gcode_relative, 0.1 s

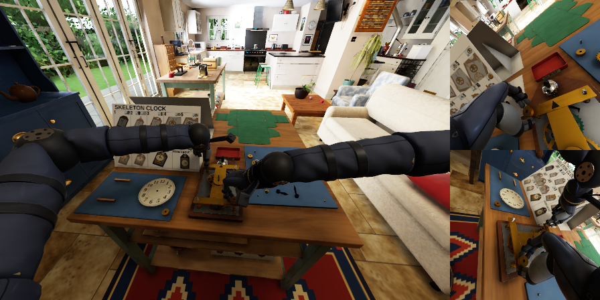R 436 -6 85, -1 -1 -100, 63 78 -2, 16, tips 16 31 124, 24 61 125, 6 63 124, -10 40 61, -21 39 55. L 614 114 87, 0 1 -100, -98 -18 -1, 28, tips 14 -25 124, 24 -68 125, 6 -68 125, -10 -42 60, -22 -41 54. Base. Camera 137 5 510, 80 5 -60, 6 -100 0

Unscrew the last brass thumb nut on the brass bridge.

T1 G91 G1 X-0.2 Y-0.3 Z0.9 A0.0 B0.0 C7.2 S1.5
T2 G91 G1 X-0.1 Y0.6 Z0.2 A0.1 B0.5 C-7.0 S28.6
